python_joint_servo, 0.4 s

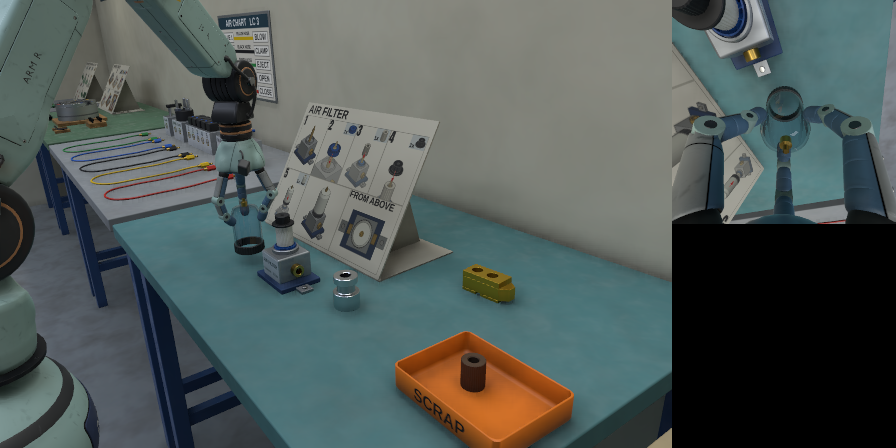R joints -28 19 105 -6 46 -100, 399 220 99, 0 0 -100, -66 75 0, 48, tips 0 -31 146, 29 17 146, -28 16 146. Torso joints 205. Base. Camera 19 -712 439, 50 79 -35, 83 -55 -6
arm.servo_j([-0.489, 0.332, 1.839, -0.111, 0.811, -1.738])
arm.gripper.move(0.048)
arm.move_thumb(0.000, -0.031, 0.146)
arm.move_index(0.029, 0.017, 0.146)
arm.move_middle(-0.028, 0.016, 0.146)
torso.move(0.205)
base.move(0.000, 0.000, 0.000)

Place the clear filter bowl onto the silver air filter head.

arm.servo_j([-0.497, 0.201, 1.746, -0.094, 1.031, -2.059])
arm.gripper.move(0.033)
arm.move_thumb(0.000, -0.005, 0.134)
arm.move_index(-0.005, -0.003, 0.127)
arm.move_middle(0.004, -0.002, 0.128)
